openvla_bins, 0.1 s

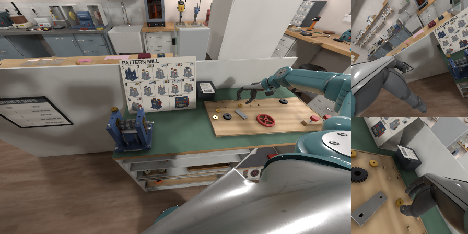R 414 -103 713, 0 67 74, -58 -61 55, 36, tips 15 22 124, 24 73 125, 6 72 125. L -375 -42 120, 0 67 74, 50 64 -58, 96, tips 15 12 123, 21 -106 124, 4 -106 125. Base. Head -30 48. Camera 1384, 0 -67 -74

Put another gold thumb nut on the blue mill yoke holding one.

128 131 131 128 128 128 95 128 128 128 128 128 128 128 128 128 128 128 128 128 128 128 255 128 128 128 128 128 128 128 128 128 128 128 128 128 128
